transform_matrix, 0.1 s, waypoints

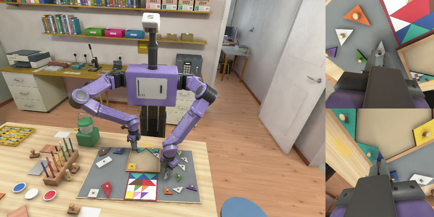R 267 -109 64, 0 0 -100, 95 -32 0, 10. L 460 123 50, 0 0 -100, -65 -76 0, 23. Base. Camera 1161 67 907, -86 1 -51, -1 100 4
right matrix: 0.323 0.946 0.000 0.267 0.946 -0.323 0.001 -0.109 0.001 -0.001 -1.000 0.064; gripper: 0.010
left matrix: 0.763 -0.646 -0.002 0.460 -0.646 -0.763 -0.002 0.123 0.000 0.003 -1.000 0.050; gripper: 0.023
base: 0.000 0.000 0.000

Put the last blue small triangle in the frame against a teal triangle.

right matrix: 0.325 0.946 -0.001 0.267 0.946 -0.325 0.001 -0.108 0.001 -0.001 -1.000 0.057; gripper: 0.008
left matrix: 0.770 -0.638 -0.004 0.459 -0.638 -0.770 -0.004 0.122 -0.001 0.005 -1.000 0.045
base: 0.000 0.000 0.001
